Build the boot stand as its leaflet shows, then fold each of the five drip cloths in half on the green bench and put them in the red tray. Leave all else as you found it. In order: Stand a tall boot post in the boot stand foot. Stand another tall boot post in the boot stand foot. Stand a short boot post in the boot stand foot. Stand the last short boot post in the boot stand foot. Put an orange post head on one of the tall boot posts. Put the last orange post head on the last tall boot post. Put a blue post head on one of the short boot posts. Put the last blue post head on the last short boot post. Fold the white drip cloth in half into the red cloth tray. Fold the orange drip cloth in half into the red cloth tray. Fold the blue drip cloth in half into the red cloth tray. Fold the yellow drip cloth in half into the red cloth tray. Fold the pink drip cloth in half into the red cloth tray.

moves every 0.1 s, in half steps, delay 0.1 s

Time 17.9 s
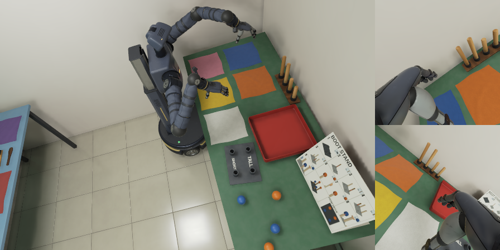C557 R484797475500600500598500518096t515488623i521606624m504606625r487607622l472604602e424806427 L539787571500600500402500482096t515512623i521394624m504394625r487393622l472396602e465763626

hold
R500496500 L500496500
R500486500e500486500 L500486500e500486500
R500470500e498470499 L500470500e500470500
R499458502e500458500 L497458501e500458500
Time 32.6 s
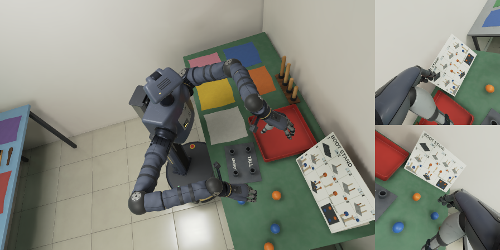C557 R502795324500600500600500502096t515488623i521606624m504606625r487607622l472604602e400741307 L549755377500600500405500531096t515512623i521394624m504394625r487393622l472396602e510731460

L509510544500496500500t500489501i500512501m500512500r500512500
L515514557500496500500t500487500i500512500m500512500r500512500l501509504
L519518574500494500500t500488500i500511500m500512500r500512500l501510503
L521520587500494500500t500488500i500511500m500512500r500512500l501509502
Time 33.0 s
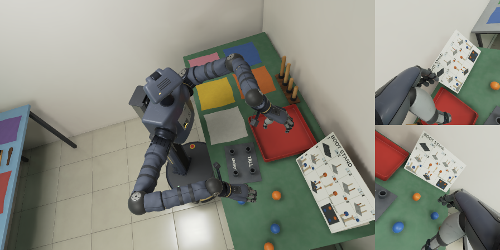C557 R502795324500600500600500502096t515488623i521606624m504606625r487607622l472604602e400742307 L551757387500600500404500529074t515498624i521409626m504408625r488408622l472406607e514732469

L522522594500494500500t500495500i500502500m500501500r500506500
L522522594500494500500t500486500i500506500m500503500r500505500l500505500
L522522594501492503500t500499500i500501500m500501500
L522522594501492503500t500489499i500508499m500506499
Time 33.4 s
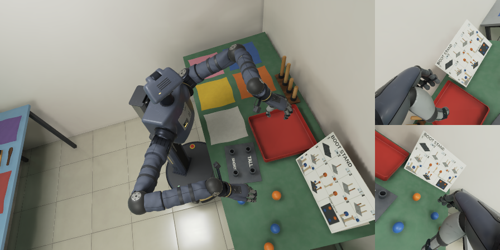C557 R502795324500600500600500502096t515488623i521606624m504606625r487607622l472604602e400742307 L556762406501600499403501524054t515485625i521418626m504415625r488418622l473416609e518734488

L522524594502494501500t500503500i500501500m500503500
L522524594500494500500m500502500
L522522594500492500500
L522522594502492501500
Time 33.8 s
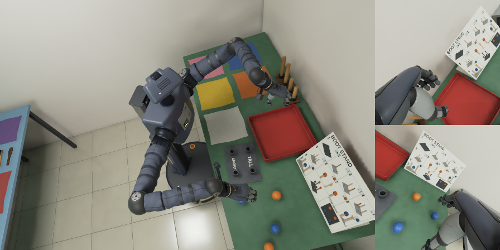C557 R502795324500600500600500502096t515488623i521606624m504606625r487607622l472604602e400742307 L560767427500600499402500519051t515485624i521420626m504419625r488419622l473417609e519739506

L522524594502494501500
L522524594500494500500
L522522594500494500500
L524522595500492500500
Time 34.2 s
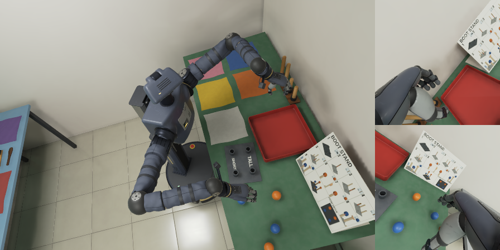C557 R502795324500600500600500502096t515488623i521606624m504606625r487607622l472604602e400742307 L564772444500600500401500515052t515486625i521420626m504419625r488419622l473417609e516745523

L524522595502492501500
L522524594502494501500
L522524594500494500500e465522558
L522522594500492500500
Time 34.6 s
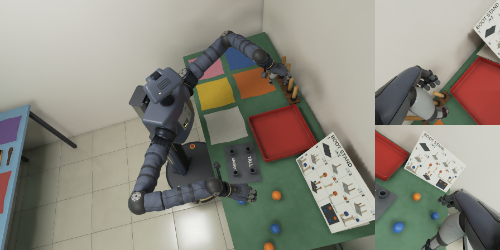C557 R502795324500600500600500502096t515488623i521606624m504606625r487607622l472604602e400742307 L570777467500600500400500509052t515486625i521420626m504419625r488419622l473417609e510751537

L522522594500492500500
L522524594500492500500
L522524594500492500500
L522522594500494500500
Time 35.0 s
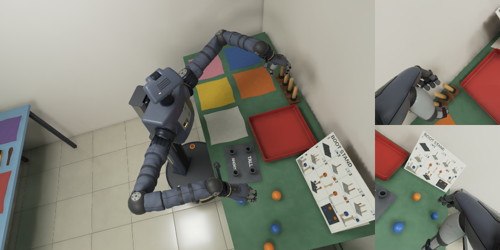C557 R502795324500600500600500502096t515488623i521606624m504606625r487607622l472604602e400741307 L575782487500600500400500503052t515486625i521420626m504419625r488419622l473417609e502757548

L522522594500494500500
L522522594500492500500
L523524592503492499500
L523524592503494499500
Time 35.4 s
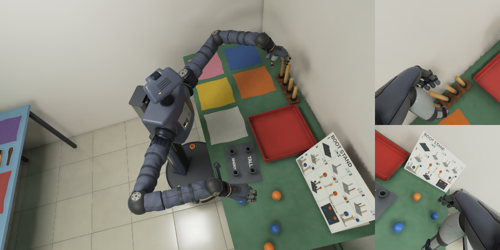C557 R502795324500600500600500502096t515488623i521606624m504606625r487607622l472604602e400741307 L579787508500600499400500498052t515486625i521420626m504419625r488419622l473417609e495762555

L522522594500494500500
L522524594500492500500
L526530591500492500500
L532536585
